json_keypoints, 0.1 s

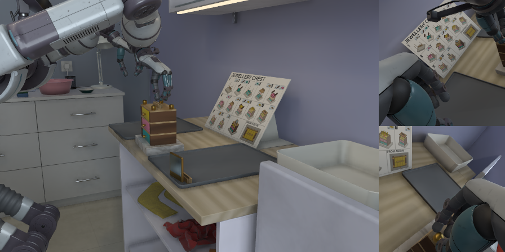R 620 155 191, -2 -5 -100, 60 -80 3, 9, tips 16 45 152, 35 72 154, 9 75 154. L 501 412 269, 5 -1 -100, -97 23 -5, 28, tips 22 -34 153, 34 -83 155, 9 -82 154. Base. Camera 530 -1208 388, 15 96 -23, 99 -15 0
{"right": {"points": [621.9, 161.1, 310.4, 611.2, 166.4, 190.1, 628.5, 143.4, 191.1], "thumb": [15.8, 44.5, 152.3], "index": [34.6, 72.4, 154.2], "middle": [8.7, 74.9, 154.2]}, "left": {"points": [494.1, 413.3, 389.1, 477.1, 417.4, 268.0, 524.0, 406.3, 270.7], "thumb": [21.6, -33.7, 152.8], "index": [34.1, -82.6, 155.0], "middle": [8.7, -82.1, 154.5]}, "base": [0.0, 0.0, 0.000]}

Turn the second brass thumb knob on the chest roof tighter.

{"right": {"points": [620.8, 159.3, 322.1, 606.7, 168.5, 201.7, 631.3, 137.4, 203.0], "thumb": [18.3, 38.3, 152.3], "index": [33.7, 78.5, 154.3], "middle": [8.7, 79.6, 154.2]}, "left": {"points": [494.1, 413.3, 389.1, 477.0, 417.5, 268.0, 524.1, 406.3, 270.6], "thumb": [21.7, -33.5, 152.9], "index": [34.0, -82.7, 155.0], "middle": [8.7, -82.0, 154.5]}}
